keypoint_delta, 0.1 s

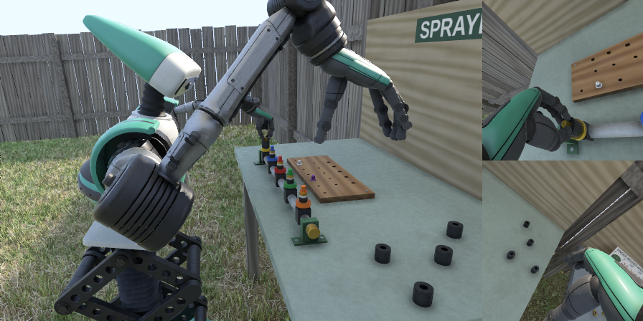R 177 129 514, 1 100 0, 99 -1 11, 96, tips 15 -12 123, 21 106 124, 4 106 125, -13 107 122, -28 104 102. L 88 345 1384, 1 100 0, -87 1 -49, 8, tips 15 -36 123, 23 -59 125, 6 -60 125, -10 -40 66, -22 -39 59. Base. Camera 485, -1 31 95, 100 5 0

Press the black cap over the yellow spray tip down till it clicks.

R502500502499500500499500500t500500500i500500500 L501518501487499494506500505t499507502i501496502m500497502r500500501l500500500 B500500500
